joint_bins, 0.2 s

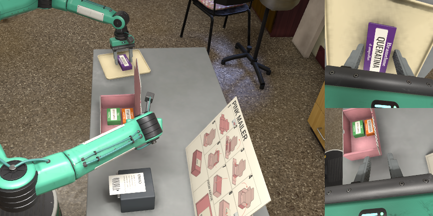R joints 88 55 -92 84 132 -63 -67, 665 -249 982, 6 73 -68, 100 -9 -1, 35. L joints 77 51 -88 77 91 -75 -55, 676 377 825, 3 -14 -99, -98 -18 -1, 63. Torso joints 596. Base. Camera 512 -1129 1847, 18 73 -66, 98 -20 5

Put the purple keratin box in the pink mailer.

128 128 128 128 128 128 128 82 128 128 128 127 128 128 128 139 128 128 128 128
